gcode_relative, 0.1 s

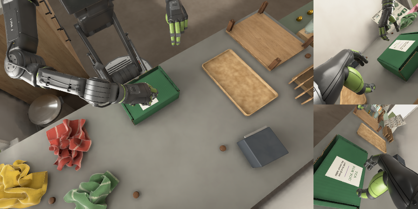R 563 -75 139, 1 4 -100, 18 98 4, 64, tips 14 8 124, 24 88 125, 6 86 125, -9 40 66, -21 39 60. L 423 174 190, 39 -18 -91, -82 38 -42, 61, tips 15 -9 124, 24 -85 125, 6 -85 126, -10 -41 66, -21 -39 60. Base. Camera 847 -152 741, -36 17 -92, 55 83 -6

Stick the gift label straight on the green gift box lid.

T1 G91 G1 X-12.4 Y-19.7 Z6.2 A0.8 B0.0 C-2.9 S63.4
T1 M100 (middle) 0.0 -1.1 -0.6
T2 G91 G1 X-0.3 Y-0.5 Z0.2 A0.0 B0.0 C0.0 S61.9
